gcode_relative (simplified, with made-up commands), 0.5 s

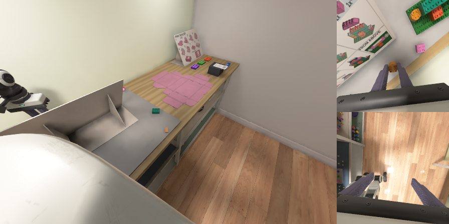R 330 -361 307, 0 0 -100, -16 -99 0, 128. L 177 760 88, 6 6 -100, -71 71 1, 30. Base. Head 30 46. Camera 140 40 563, 60 35 -72, 50 -87 0

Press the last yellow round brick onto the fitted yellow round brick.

T2 G91 G1 X-90.5 Y-19.0 Z4.3 A-0.2 B-0.8 C-33.7 S0.8
